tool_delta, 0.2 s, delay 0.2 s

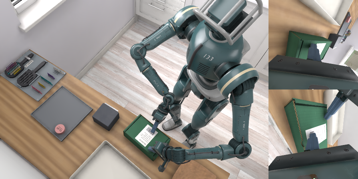R 107 1293 509, -39 69 -61, -37 -73 -58, 0. L 88 1291 402, -58 73 37, -61 -69 40, 0. Base. Camera 1380, 0 86 52, 100 0 0

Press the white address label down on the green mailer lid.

R465522425501500500552 L523507415502500500549 B500500500
